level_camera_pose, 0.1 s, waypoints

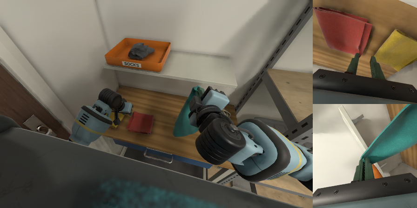R 149 285 320, 11 22 97, -35 92 -17, 3. L -167 561 450, 12 92 36, -98 6 19, 30. Base. Head 15 47. Camera 1443, 0 73 68, 100 0 0
R537571330511522597465592483003 L458640363512592536402506519030 B500500500 E500500

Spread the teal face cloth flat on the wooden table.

R537568330509520598470594484004
